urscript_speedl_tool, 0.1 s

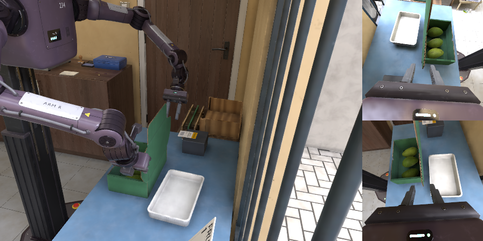R -121 564 734, 14 79 60, 97 1 -24, 39. L -22 563 1127, -16 79 -60, -97 -1 25, 38. Base. Camera 767, 2 46 89, 100 -4 0

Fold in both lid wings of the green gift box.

speedl(in_tool([0.007, -0.002, 0.118, 0.00, 0.00, 0.00]), a=5) # right
rq_move(165) # right
speedl(in_tool([-0.001, 0.009, 0.097, 0.00, 0.00, 0.00]), a=5) # left
rq_move(166) # left
set_base([0.000, 0.000, 0.00])
